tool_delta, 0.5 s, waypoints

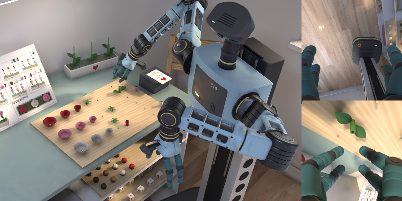R -75 1105 1629, -50 87 -2, 4 1 -100, 24, tips 19 -20 131, 19 20 131, -19 20 131, -19 -20 131. L 113 903 847, 0 100 0, -49 0 87, 112, tips 19 66 131, 19 -66 131, -19 -66 131, -19 66 131. Base. Camera 2012, 5 61 79, 100 -8 0

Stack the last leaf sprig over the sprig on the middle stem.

R525504523499499499501m500500500r500500500 L500501500500500500500 B500500500
